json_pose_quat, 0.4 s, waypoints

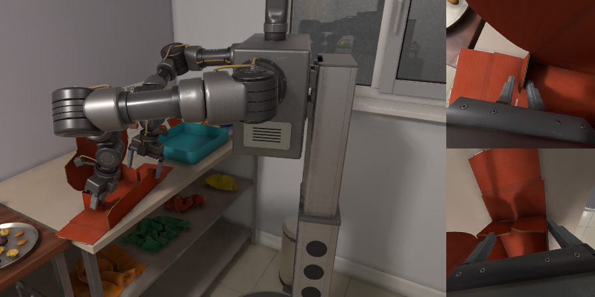R 513 -78 61, 25 3 -97, -96 10 -25, 107. L 579 135 41, 39 -5 -92, -12 -99 0, 26. Base. Camera -33 982 649, 20 -89 -40, -98 -22 -1
{"right": {"position": [0.513, -0.078, 0.061], "rotation": [0.103, -0.665, 0.736, -0.076], "gripper": 0.107}, "left": {"position": [0.579, 0.135, 0.041], "rotation": [0.012, 0.978, -0.060, 0.200], "gripper": 0.026}, "base": [0.000, 0.000, 0.000]}

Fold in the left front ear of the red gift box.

{"right": {"position": [0.519, -0.079, 0.045], "rotation": [0.101, -0.664, 0.738, -0.072], "gripper": 0.106}, "left": {"position": [0.567, 0.143, 0.071], "rotation": [0.014, 0.979, -0.061, 0.194], "gripper": 0.000}}
